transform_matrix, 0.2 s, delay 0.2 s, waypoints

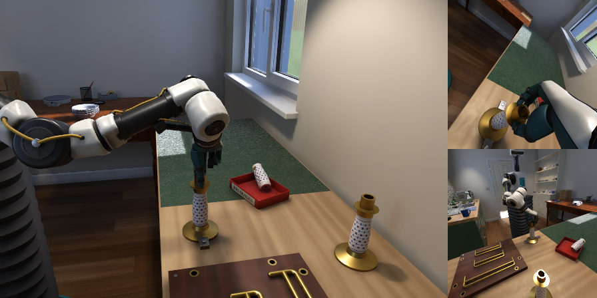R 544 -367 163, 0 0 -100, 42 91 0, 32, tips 14 24 124, 23 70 126, 7 71 125, -10 40 66, -22 39 60. Base. Camera 240 -1007 526, 47 80 -37, 87 -49 2
matrix: -0.907 0.421 0.000 0.544 0.421 0.907 0.002 -0.367 0.000 0.002 -1.000 0.163; gripper: 0.032; thumb: 0.014 0.024 0.124; index: 0.023 0.070 0.126; middle: 0.007 0.071 0.125; ring: -0.010 0.040 0.066; little: -0.022 0.039 0.060
base: 0.000 0.000 0.000

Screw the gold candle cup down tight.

matrix: -0.992 0.128 -0.001 0.544 0.128 0.992 0.003 -0.367 0.002 0.002 -1.000 0.164; middle: 0.006 0.070 0.125; ring: -0.010 0.039 0.065; little: -0.021 0.039 0.060
